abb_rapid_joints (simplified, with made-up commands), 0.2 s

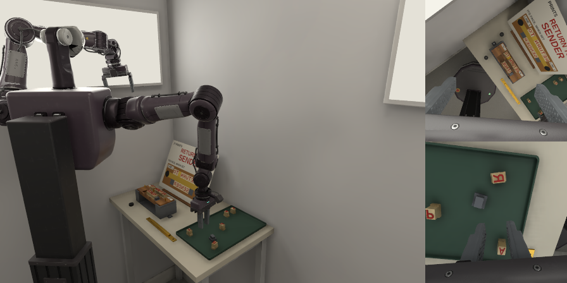R joints 59 115 -121 119 -30 -12 26, 118 -475 92, 0 0 -100, -83 56 0, 28. L joints 165 -1 -131 87 -38 69 -165, 451 -42 613, 13 -9 -99, 9 -99 10, 110. Torso joints 869. Base. Camera -885 -577 738, 96 6 -28, 6 -100 -1
T_ROB_R: MoveAbsJ [58.9,115.4,-121.0,118.9,-30.3,-12.3,26.3], v10, fine, tool0;
T_ROB_R: g_MoveTo 28.4;
T_ROB_L: MoveAbsJ [164.7,-0.5,-131.2,87.4,-38.1,68.6,-164.6], v10, fine, tool0;
T_ROB_L: g_MoveTo 110.0;
Set_torso [869.2];
Set_base [0.0,0.0,0.0];

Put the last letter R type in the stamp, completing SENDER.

T_ROB_R: MoveAbsJ [57.6,113.0,-128.1,109.5,-21.3,-6.0,19.8], v400, fine, tool0;
T_ROB_L: MoveAbsJ [164.8,-0.6,-131.2,87.3,-38.1,68.7,-164.7], v10, fine, tool0;
Set_base [0.0,-0.1,0.0];
